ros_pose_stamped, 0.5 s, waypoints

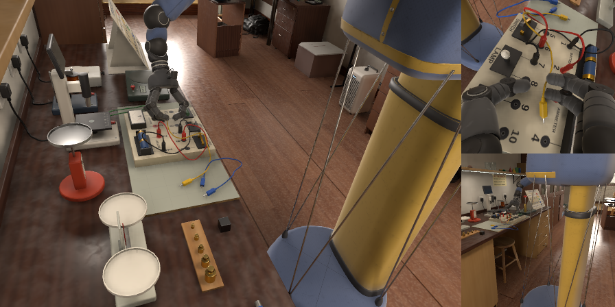R 651 -285 821, -11 64 -76, 90 40 20, 25, tips 0 -25 159, 15 23 160, -15 23 160. Base. Camera 733 730 1431, -24 -77 -59, -97 24 9
pose: {position: {x: 0.6505, y: -0.2845, z: 0.8215}, orientation: {x: -0.484, y: -0.804, z: -0.261, w: 0.227}}
gripper: {position: 0.0251}
thumb: {thumb_x: 0.0000, thumb_y: -0.0247, thumb_z: 0.1588}
index: {index_x: 0.0152, index_y: 0.0229, index_z: 0.1600}
middle: {middle_x: -0.0152, middle_y: 0.0228, middle_z: 0.1601}
base: {forward: 0.0000, left: 0.0000, turn_left: 0.000}

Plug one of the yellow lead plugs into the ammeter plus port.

pose: {position: {x: 0.6625, y: -0.2801, z: 0.8411}, orientation: {x: -0.489, y: -0.805, z: -0.254, w: 0.218}}
gripper: {position: 0.0192}
thumb: {thumb_x: 0.0000, thumb_y: -0.0197, thumb_z: 0.1588}
index: {index_x: 0.0152, index_y: 0.0189, index_z: 0.1600}
middle: {middle_x: -0.0152, middle_y: 0.0188, middle_z: 0.1601}
base: {forward: -0.0001, left: 0.0000, turn_left: 0.000}
